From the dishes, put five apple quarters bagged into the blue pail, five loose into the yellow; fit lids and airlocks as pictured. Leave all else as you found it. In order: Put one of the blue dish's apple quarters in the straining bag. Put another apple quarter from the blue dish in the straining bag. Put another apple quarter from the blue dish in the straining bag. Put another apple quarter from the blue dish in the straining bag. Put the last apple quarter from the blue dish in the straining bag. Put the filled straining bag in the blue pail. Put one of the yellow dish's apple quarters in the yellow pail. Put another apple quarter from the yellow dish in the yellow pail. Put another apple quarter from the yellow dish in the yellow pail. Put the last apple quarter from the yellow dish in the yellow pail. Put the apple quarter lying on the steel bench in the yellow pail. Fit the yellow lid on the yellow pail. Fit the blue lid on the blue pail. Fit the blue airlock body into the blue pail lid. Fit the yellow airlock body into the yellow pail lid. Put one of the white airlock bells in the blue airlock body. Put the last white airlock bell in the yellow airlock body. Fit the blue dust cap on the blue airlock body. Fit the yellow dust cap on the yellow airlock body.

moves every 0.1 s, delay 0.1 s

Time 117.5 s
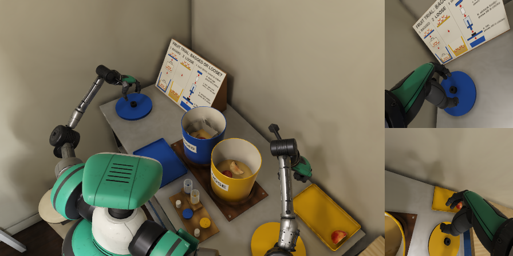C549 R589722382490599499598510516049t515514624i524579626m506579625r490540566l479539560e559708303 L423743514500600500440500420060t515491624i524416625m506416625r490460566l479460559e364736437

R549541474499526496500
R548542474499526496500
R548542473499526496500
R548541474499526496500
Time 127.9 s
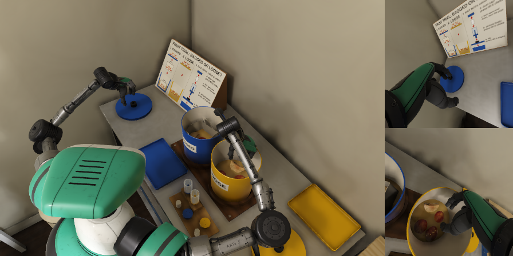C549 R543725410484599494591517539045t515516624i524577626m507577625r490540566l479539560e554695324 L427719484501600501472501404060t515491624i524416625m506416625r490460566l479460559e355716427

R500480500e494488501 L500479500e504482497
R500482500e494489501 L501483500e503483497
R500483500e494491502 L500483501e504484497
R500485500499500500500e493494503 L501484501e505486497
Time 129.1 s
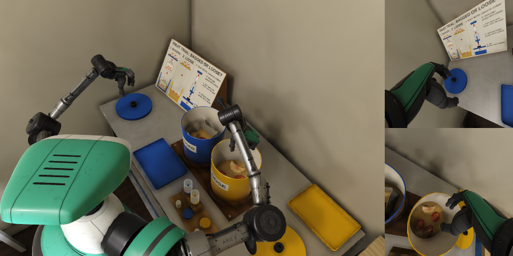C549 R544713410484599493591517538045t515516624i524577626m507577625r490540566l479539560e549690326 L428707485500600500472500404060t515491624i524416625m506416625r490460566l479460559e359704425

B500502497
B502510488
B505522474
B508534459
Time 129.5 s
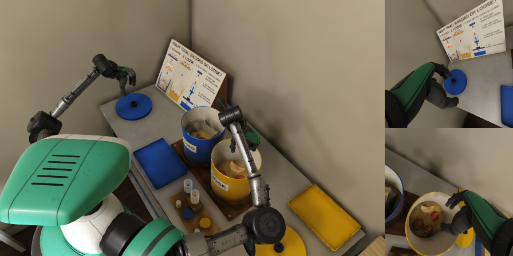C549 R545713409484599494592517536045t515516624i524577626m507577625r490540566l479539560e547690325 L430706486499600501470501405060t515491624i524416625m506416625r490460566l479460559e359704427

L496502504499500499500 B511544447
B513553437
B515558430
B516561425
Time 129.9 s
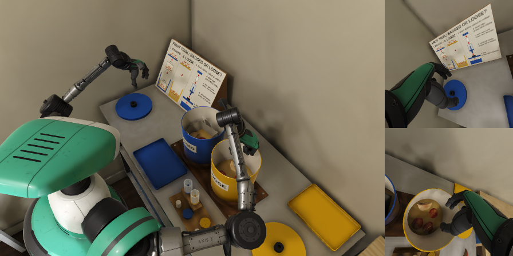C549 R544713405483599496596517521045t515516624i524577626m507577625r490540566l479539560e535690321 L443707499500600500455500411060t515491624i524416625m506416625r490460566l479460559e363704449

B516561425
B515559428
B514554434
B512547443
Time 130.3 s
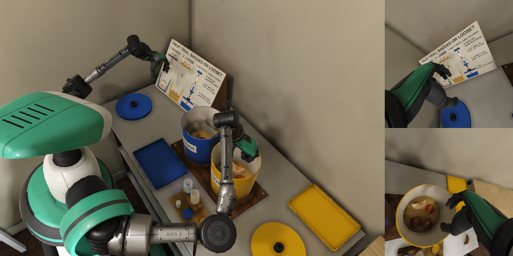C549 R543713399483599500599517500045t515516624i524577626m507577625r490540566l479539560e517690319 L465707513500600500437500423060t515491624i524416625m506416625r490460566l479460559e376704481

B509537455
B506525469
B503513484
hold
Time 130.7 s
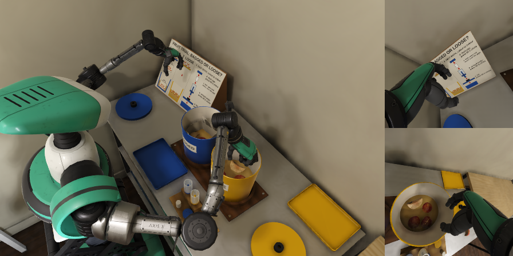C549 R542713396483599501598517488045t515516624i524577626m507577625r490540566l479539560e505690320 L478707519500600499428500431060t515491624i524416625m506416625r490460566l479460559e388704499

hold
hold
hold
hold
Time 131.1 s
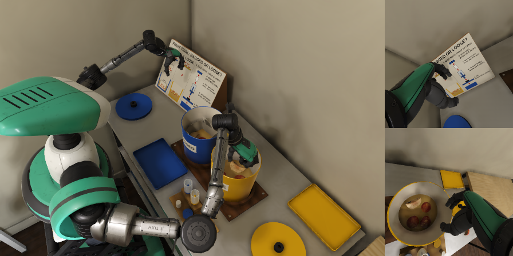C549 R542713395483599502598517488045t515516624i524577626m507577625r490540566l479539560e504690320 L478706517500600500428500431060t515491624i524416625m506416625r490460566l479460559e389704500

hold
hold
R500500486500494500500t500499500i500501500m500501500
R500502471500487499500t500498500i500502500m500502500
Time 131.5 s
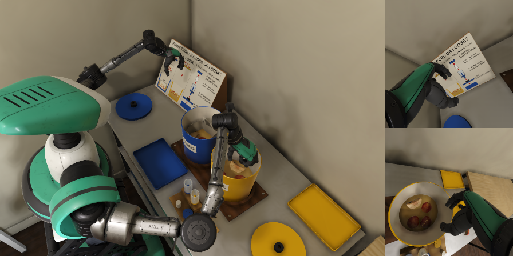C549 R542713395483599501598517489045t515516624i524577626m507577625r490540566l479539560e504690320 L478707518500600500428500431060t515491624i524416625m506416625r490460566l479460559e388704500

R500503454501480498500
R499504444501476498500
R499508438501473498500i500501500
R499514438501471498500
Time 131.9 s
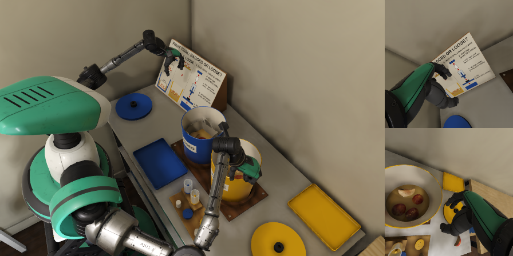C549 R542715375487599497597513519049t515515624i524579626m507579625r490540566l479539560e498691300 L478707518500600500428500431060t515491624i524416625m506416625r490460566l479460559e388704500

R499522441502470499500
R499529445502471499500
R499537449503471498500
R499541452503472499500
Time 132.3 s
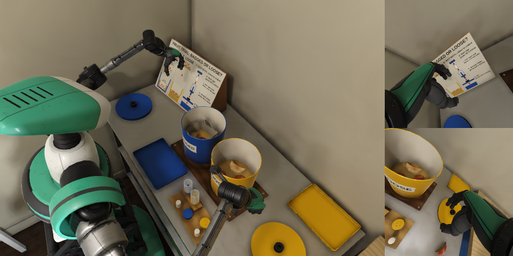C549 R543725351493600494581510557049t515515624i524579626m507579625r490540566l479539560e479689274 L478707518500600500428500431060t515491624i524416625m506416625r490460566l479460559e388704500

R499543453503472499500
R499544454504472499500
R499544453504472499500
R500543454504472499500
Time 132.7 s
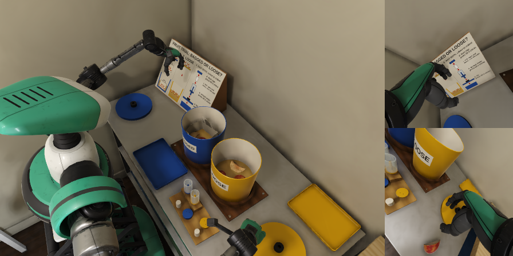C549 R543743332497600496552505585049t515515624i524579626m507579625r490540566l479539560e466682265 L478707518500600500428500431060t515491624i524416625m506416625r490460566l479460559e388704500

R500542455504472499500
R499540458504473499500
R499533466503478499500
R499523476502484499500
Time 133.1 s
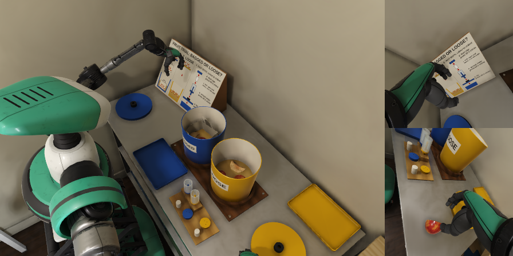C549 R543761313500600500517500599049t515515624i524579626m507579625r490540566l479539560e467684266 L478707518500600500428500431060t515491624i524416625m506416625r490460566l479460559e388704500

R500511488
R499503496500497500500
R500500500
hold
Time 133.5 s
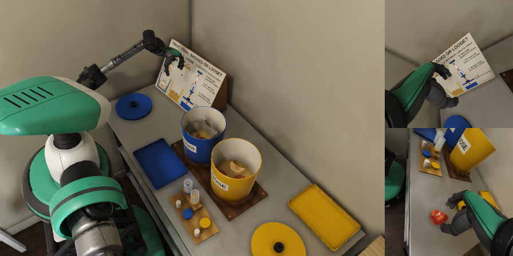C549 R543765309500600501506499600049t515515624i524579626m507579625r490540566l479539560e469687267 L478707518500600500428500431060t515491624i524416625m506416625r490460566l479460559e388704500

hold
R500511497499500500500
R500523495
R500528496499501500500
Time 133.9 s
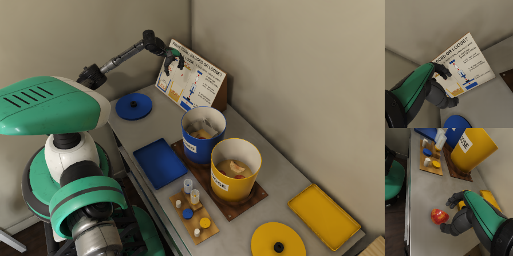C549 R543768308500600500506500600049t515515624i524579626m507579625r490540566l479539560e470688267 L478707518500600500428500431060t515491624i524416625m506416625r490460566l479460559e388704500

R500525498
R500516500
hold
hold
